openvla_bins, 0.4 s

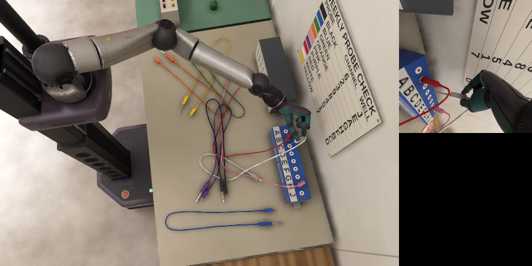R 350 10 1028, 22 96 17, 97 -23 3, 2, tips 11 34 125, 16 57 127, 7 45 62, -10 43 56, -22 42 51. Base. Camera 1168, -5 -33 -94

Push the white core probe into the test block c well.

128 128 128 128 128 128 1 128 128 128 128 128 128 128 128 128 128 128 128 128 128 128 128 128 128
